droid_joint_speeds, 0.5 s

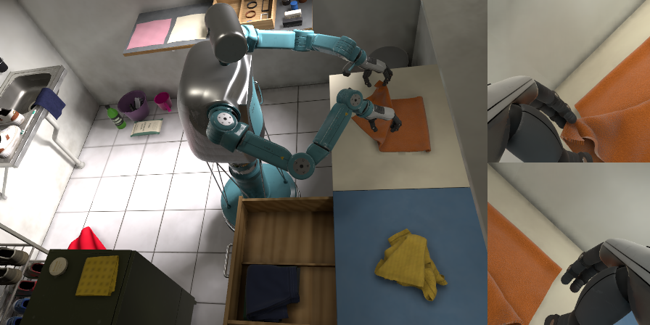R joints 70 23 -51 91 28 -87 48, 636 -135 954, 9 0 -100, 100 -4 9, 43, tips 15 18 124, 21 76 125, 4 76 125. L joints 72 19 -54 89 29 -85 47, 637 97 955, 9 0 -100, -99 5 -10, 43, tips 15 -18 124, 21 -74 125, 4 -78 126. Torso joints 264. Base. Camera 462 -1066 2121, -24 56 -79, 97 8 -24

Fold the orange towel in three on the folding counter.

[-0.10, -0.10, 0.27, 0.17, -0.18, -0.20, -0.15, 0.55, 0.000, 0.000, 0.000, 0.000, 0.000, 0.000, 0.000, 0.000, 0.000, -0.11, -0.10, 0.28, 0.16, -0.20, -0.20, -0.15, 0.55, 0.000, 0.000, 0.000, 0.002, -0.004, 0.000, 0.000, 0.002, -0.001, -0.090, 0.000, 0.000, 0.000]
